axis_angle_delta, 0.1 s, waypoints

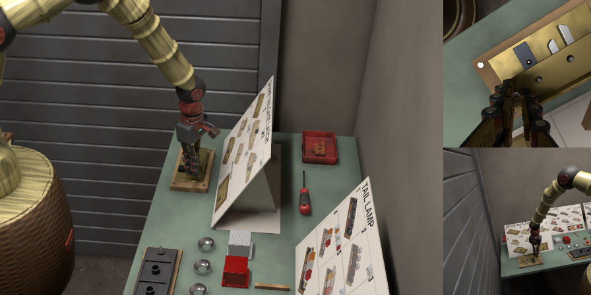R 505 289 62, 0 0 -100, 53 85 0, 8. Base. Camera 647 -972 1078, -4 80 -59, 100 5 0

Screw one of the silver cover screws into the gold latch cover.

position: 0.0 0.1 0.0; rotation: 0.00 -0.01 -1.00 28.3; gripper: 0.7
base: 0.0 0.0 0.0
